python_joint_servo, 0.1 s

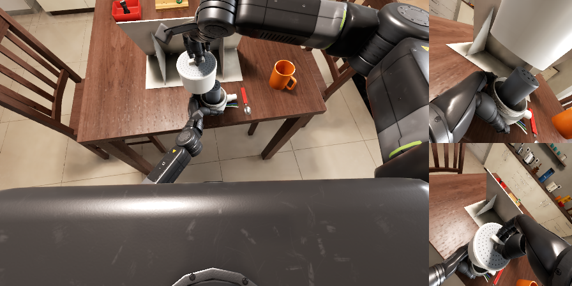R joints 80 20 -83 103 50 -75 60, 473 41 249, 0 0 -100, 90 43 0, 8, tips 16 35 124, 21 60 126, 4 58 125, -13 54 122, -28 56 110. L joints 0 5 -35 89 -57 -26 143, 473 -2 41, 60 -71 -36, -76 -64 0, 96, tips 2 11 121, 22 -102 123, 4 -100 125, -13 -119 114, -28 -115 94. Torso joints 350. Base. Camera 52 -1 656, 37 -1 -93, -3 -100 0
right.servo_j([1.403, 0.342, -1.451, 1.797, 0.869, -1.314, 1.040])
right.gripper.move(0.008)
right.move_thumb(0.016, 0.035, 0.124)
right.move_index(0.021, 0.060, 0.126)
right.move_middle(0.004, 0.058, 0.125)
right.move_ring(-0.013, 0.054, 0.122)
right.move_little(-0.028, 0.056, 0.110)
left.servo_j([-0.007, 0.092, -0.604, 1.551, -0.999, -0.450, 2.491])
left.gripper.move(0.096)
left.move_thumb(0.002, 0.011, 0.121)
left.move_index(0.022, -0.102, 0.123)
left.move_middle(0.004, -0.100, 0.125)
left.move_ring(-0.013, -0.119, 0.114)
left.move_little(-0.028, -0.115, 0.094)
torso.move(0.350)
base.move(0.000, 0.000, 0.000)

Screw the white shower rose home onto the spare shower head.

right.servo_j([1.358, 0.450, -1.455, 1.850, 0.841, -1.287, 1.031])
right.gripper.move(0.000)
right.move_thumb(0.016, 0.056, 0.116)
right.move_index(0.020, 0.047, 0.121)
right.move_middle(0.004, 0.053, 0.123)
right.move_ring(-0.012, 0.051, 0.121)
right.move_little(-0.027, 0.055, 0.110)
left.servo_j([-0.007, 0.091, -0.604, 1.550, -1.001, -0.451, 2.491])
left.gripper.move(0.083)
left.move_thumb(0.006, -0.028, 0.125)
left.move_index(0.021, -0.083, 0.125)
left.move_middle(0.004, -0.079, 0.124)
left.move_little(-0.028, -0.115, 0.093)
